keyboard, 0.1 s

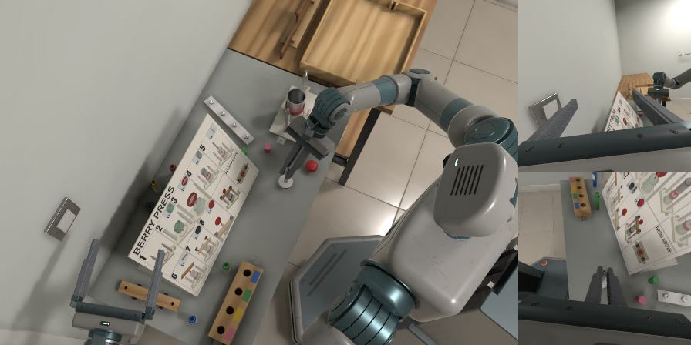R 84 1342 510, -41 81 -42, -71 0 70, 11. L -272 1028 214, 15 7 99, 99 2 -15, 128. Base. Camera 1434, 0 93 36, 100 0 0

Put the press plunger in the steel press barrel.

R> r10 x10
